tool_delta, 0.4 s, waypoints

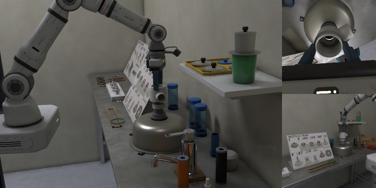R 56 390 1460, -1 100 0, -27 0 -96, 65. Base. Camera 1450, -1 28 96, 100 5 0

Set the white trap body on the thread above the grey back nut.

R500500512500500500489 B500500500
